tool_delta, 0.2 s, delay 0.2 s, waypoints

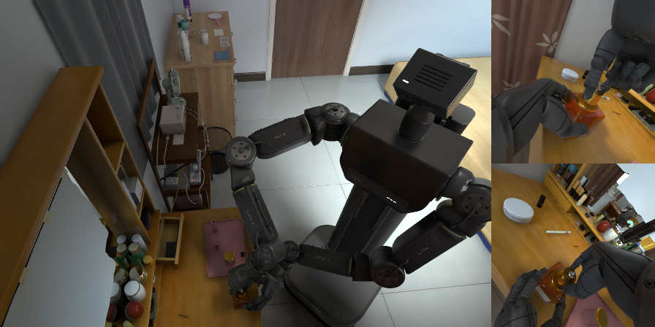R -21 960 312, -1 100 1, -93 -1 -37, 16, tips 10 19 104, 12 57 105, 6 38 53, -8 35 47, -18 35 43. L -5 1010 315, -91 41 -12, -13 1 99, 52, tips 13 -10 105, 18 -75 107, 4 -74 106, -10 -75 102, -23 -72 92. Base. Camera 1805, 0 75 66, 100 0 0

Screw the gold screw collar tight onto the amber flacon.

R501501500501499427508t503494500i500508500m500498506r500499505l500499503 L499500501500500500485t499458486i500513500m501521496r501507500l499498499 B500500501
